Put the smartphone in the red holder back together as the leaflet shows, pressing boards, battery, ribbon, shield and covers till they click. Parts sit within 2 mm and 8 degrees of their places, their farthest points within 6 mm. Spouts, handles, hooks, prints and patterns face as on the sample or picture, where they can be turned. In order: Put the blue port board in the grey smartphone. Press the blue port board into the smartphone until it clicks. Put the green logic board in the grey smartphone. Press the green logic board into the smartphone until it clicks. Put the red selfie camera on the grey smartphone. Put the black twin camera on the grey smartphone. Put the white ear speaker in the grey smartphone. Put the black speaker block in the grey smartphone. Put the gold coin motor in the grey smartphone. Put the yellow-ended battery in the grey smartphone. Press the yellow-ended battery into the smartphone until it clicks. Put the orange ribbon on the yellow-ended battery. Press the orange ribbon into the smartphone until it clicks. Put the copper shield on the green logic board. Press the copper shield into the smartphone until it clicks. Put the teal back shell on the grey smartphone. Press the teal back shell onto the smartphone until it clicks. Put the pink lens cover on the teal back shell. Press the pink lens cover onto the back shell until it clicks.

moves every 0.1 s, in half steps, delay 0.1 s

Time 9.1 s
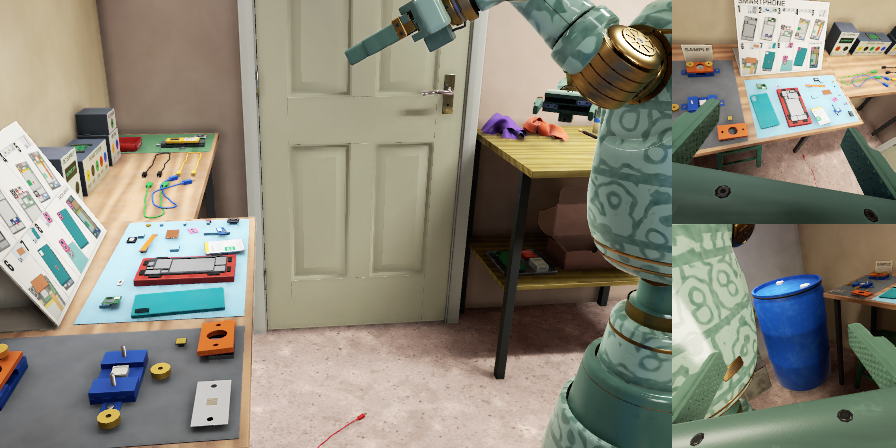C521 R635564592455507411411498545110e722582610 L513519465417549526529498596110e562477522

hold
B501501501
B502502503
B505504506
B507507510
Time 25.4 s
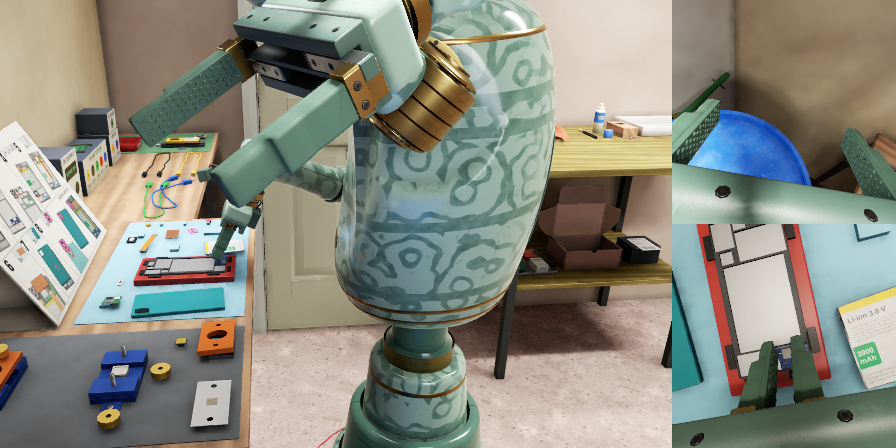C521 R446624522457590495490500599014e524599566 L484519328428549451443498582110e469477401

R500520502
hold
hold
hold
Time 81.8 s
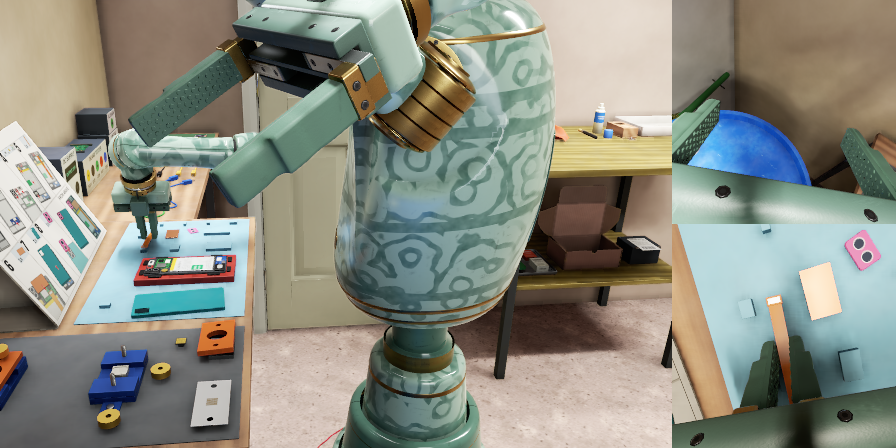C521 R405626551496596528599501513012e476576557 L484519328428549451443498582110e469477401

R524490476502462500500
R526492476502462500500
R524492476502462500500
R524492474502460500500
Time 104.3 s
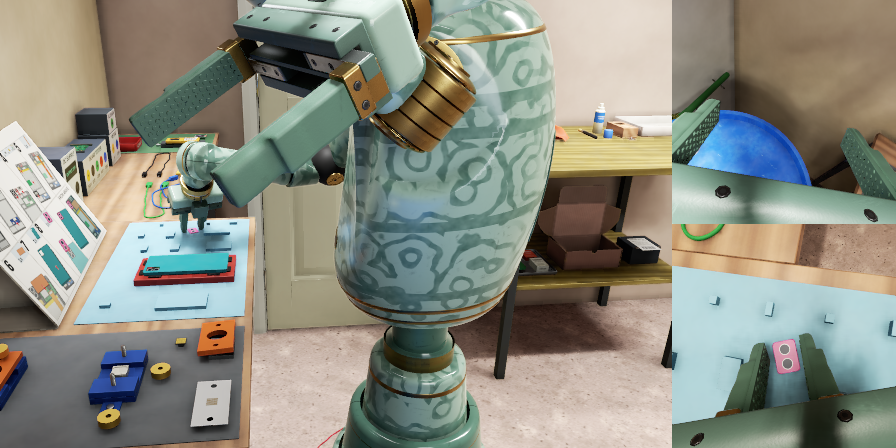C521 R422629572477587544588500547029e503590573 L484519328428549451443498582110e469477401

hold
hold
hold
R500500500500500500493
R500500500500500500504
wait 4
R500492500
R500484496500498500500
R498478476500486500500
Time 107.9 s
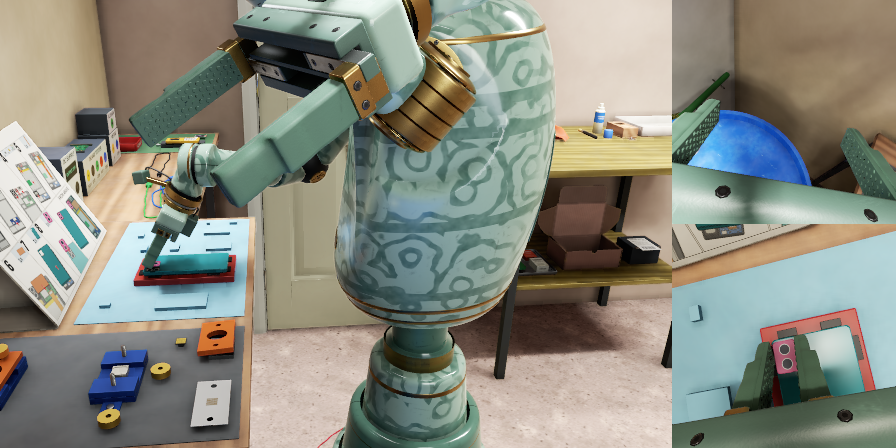C521 R416621508450587494489500599020e491586565 L484519328428549451443498582110e469477401

R502510502
R502504500500500500510
R500500500500500500505
R500500500
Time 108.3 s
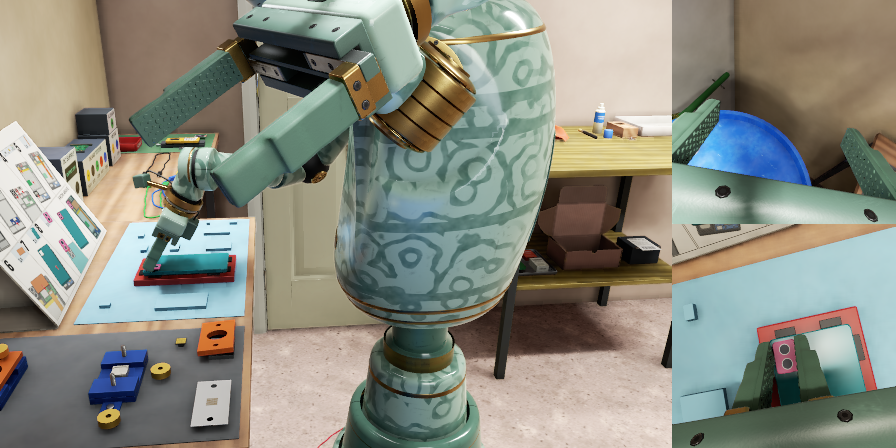C521 R416623509450587495489500599025e491587565 L484519328428549451443498582110e469477401

hold
hold
hold
R500492500
R500484500500500500475
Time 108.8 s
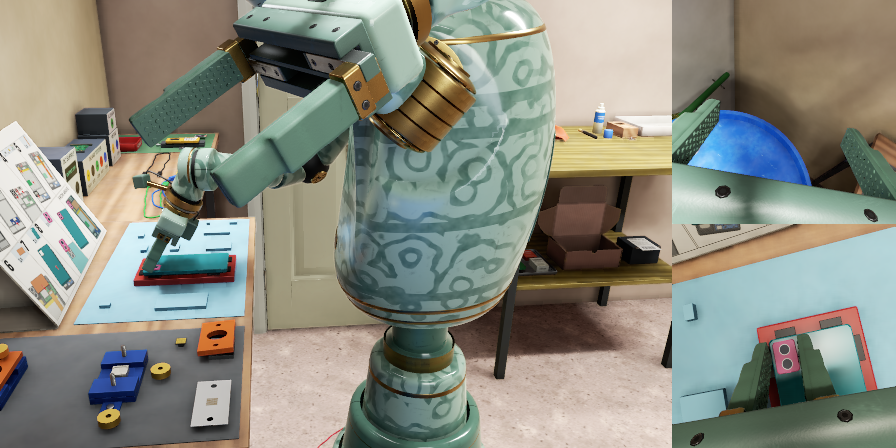C521 R416623509450587495489500599025e491586565 L484519328428549451443498582110e469477401

hold
R500496500
hold
hold
R500504500
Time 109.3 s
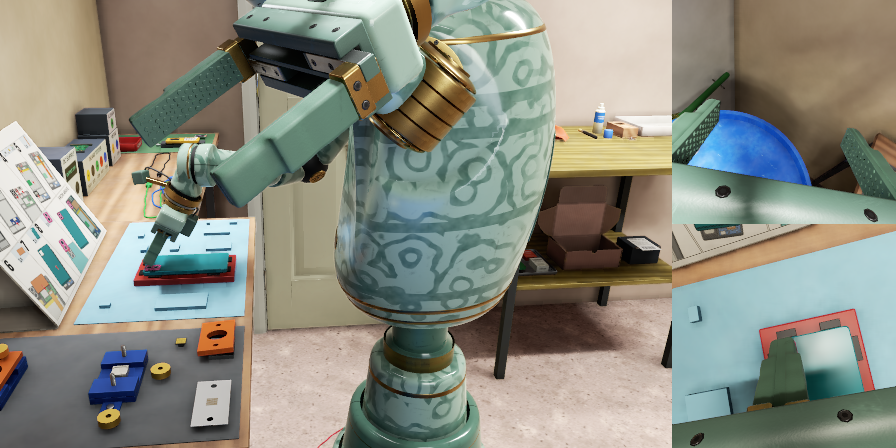C521 R416621509450587495489500599000e490586565 L484519328428549451443498582110e469477401

R500512500
R502518500
R502520500
R502520500
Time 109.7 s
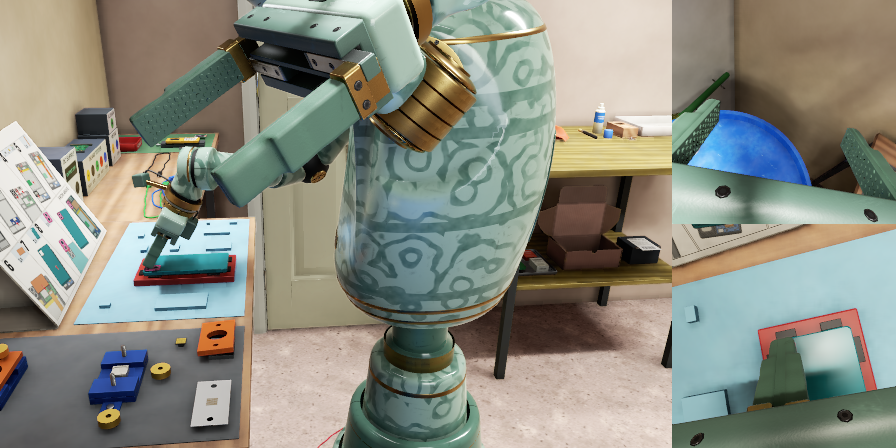C521 R415623509449586494489500599000e491586565 L484518328428549451443498582110e469477401

hold
hold
R502502500e504504496
R504484502500500498540
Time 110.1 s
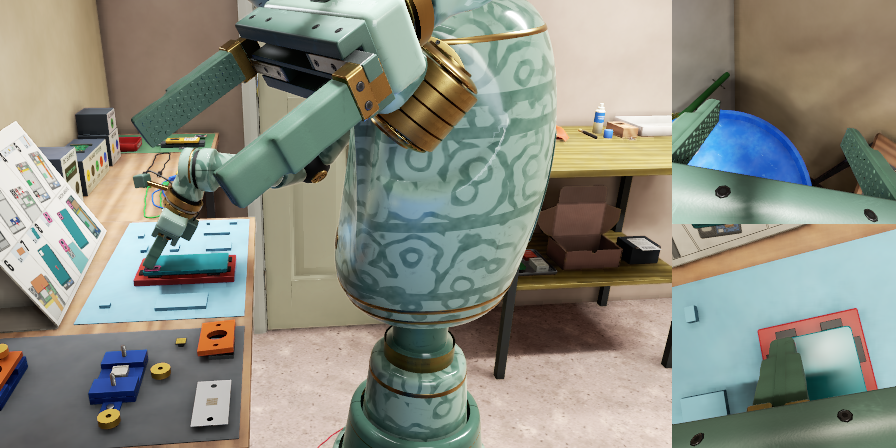C521 R415623509449586495489500599000e491586565 L484519328428549451443498582110e469477401

R514462507500500498540
R523444516500500500540
R533436522500500500540
R534434524500500498540
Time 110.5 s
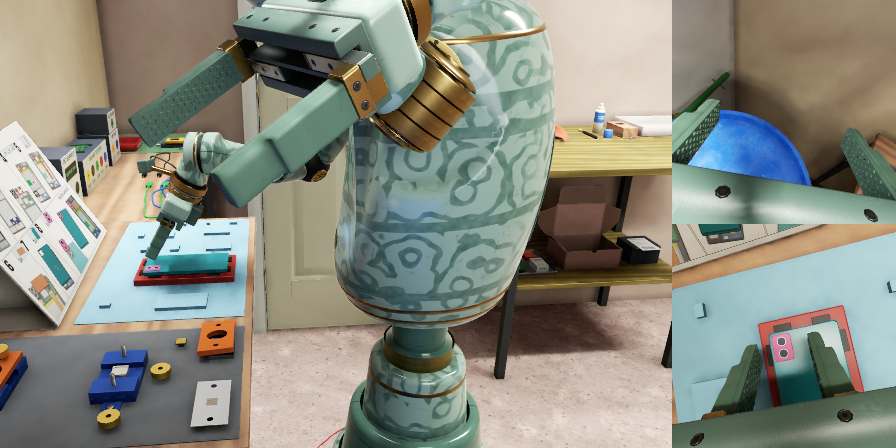C521 R420613511450586494489500599072e492586568 L484519328428549451443498582110e469477401

R531444522500500498538
R523460518
R513478509
hold
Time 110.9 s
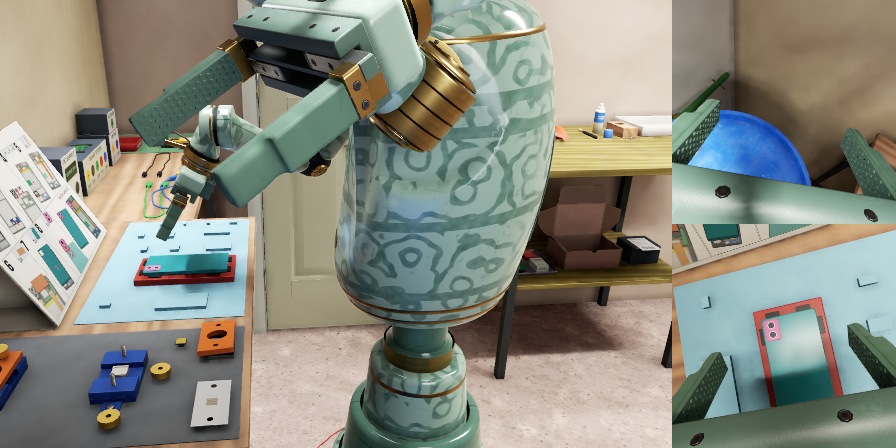C521 R425604515450587494489500599110e492584572 L484519328428549451443498582110e469477401

hold
hold
hold
hold
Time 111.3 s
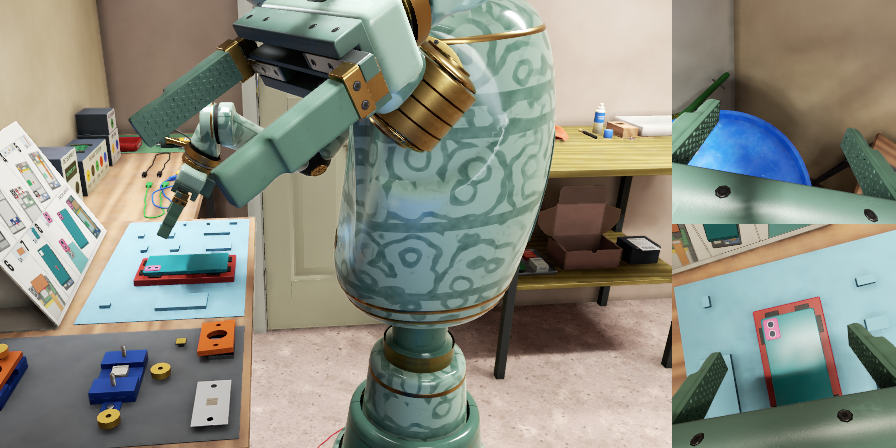C521 R425604515451587494489500599110e492584572 L484519328428549451443498582110e469477401

hold
hold
hold
hold
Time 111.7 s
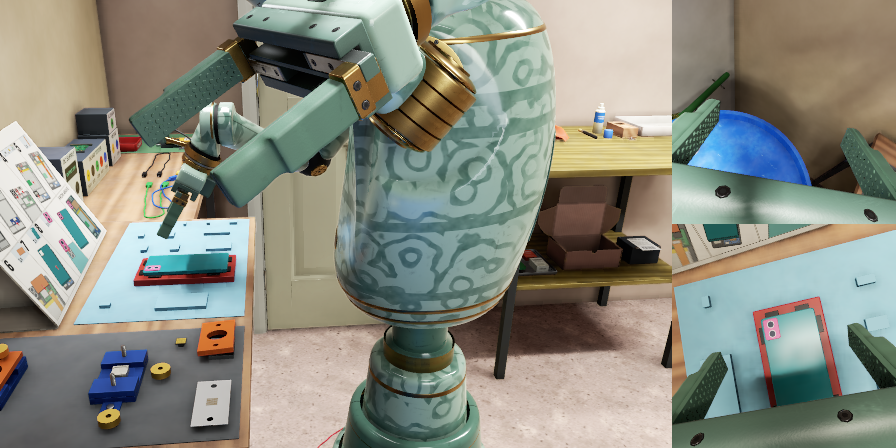C521 R425604515451587494489500599110e492584572 L484519328428549451443498582110e469477401

hold
hold
hold
hold
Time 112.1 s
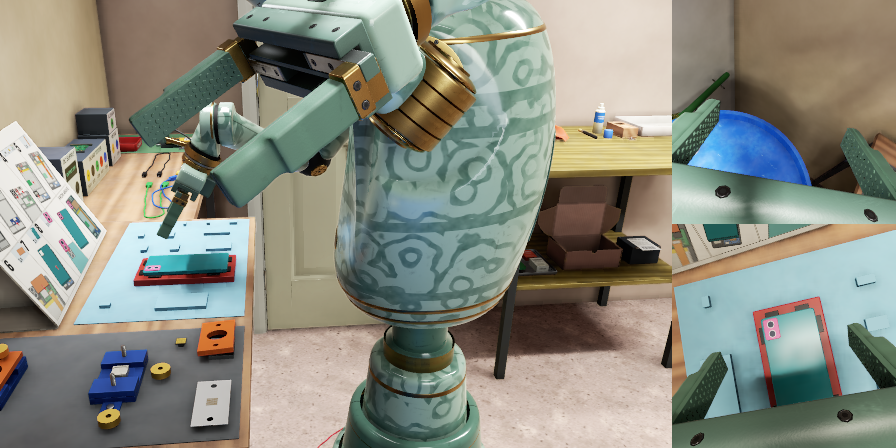C521 R425604515451587494489500599110e492584572 L484519328428549451443498582110e469477401

done
